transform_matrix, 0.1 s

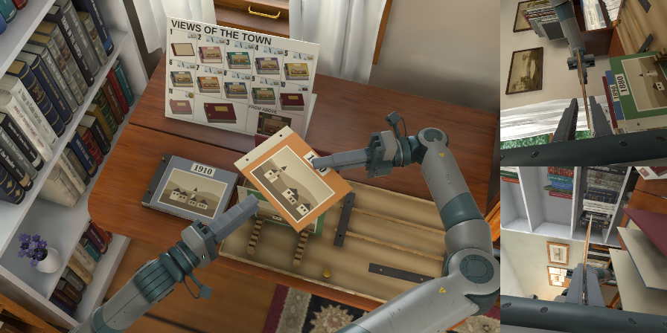R 501 -498 260, 17 99 0, 1 0 -100, 4. L 458 -326 261, 36 -93 0, 1 0 -100, 24. Base. Camera -27 -204 1305, 48 -12 -87, -32 -94 -4
right matrix: 0.985 0.007 0.173 0.501 -0.173 -0.002 0.985 -0.498 0.007 -1.000 -0.001 0.260; gripper: 0.004
left matrix: -0.932 0.006 0.362 0.458 -0.362 -0.002 -0.932 -0.326 -0.004 -1.000 0.004 0.261; gripper: 0.024
base: 0.000 0.000 0.000

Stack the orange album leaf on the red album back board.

right matrix: 0.985 0.007 0.173 0.501 -0.173 0.000 0.985 -0.498 0.007 -1.000 0.001 0.260; gripper: 0.000
left matrix: -0.932 0.006 0.362 0.463 -0.362 -0.002 -0.932 -0.341 -0.005 -1.000 0.004 0.261
